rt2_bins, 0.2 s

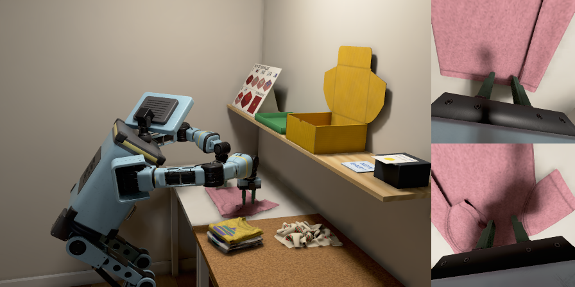R 637 -151 833, -1 0 -100, 100 0 -1, 36. L 567 106 833, -1 0 -100, -100 1 1, 36. Base. Camera -11 -1969 1636, 24 94 -25, 97 -25 1

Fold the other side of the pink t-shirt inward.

0 136 130 137 127 127 128 167 136 128 137 127 128 128 168 128 128 128
